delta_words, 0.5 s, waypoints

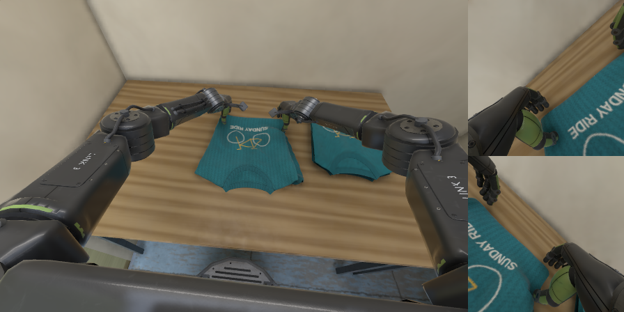R 202 581 589, -2 99 14, -9 -14 99, 58, tips 15 11 125, 21 83 126, 4 83 125, -13 84 121, -28 86 109. L -34 582 628, 2 99 13, -20 14 -97, 51, tips 15 -13 125, 21 -80 126, 4 -80 125, -12 -80 122, -28 -82 109. Base. Head 6 54. Camera 627, 0 82 58, 100 0 0

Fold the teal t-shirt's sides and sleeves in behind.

R right 2 up 55 near 18 tipnear 2 cw 4 open 1t500500500i500500500m500500500r500500500l499499500 L left 11 up 55 near 17 tipnear 2 cw 2 open 1t500501500i500500500m500500500r500500500l500500500 B500500500
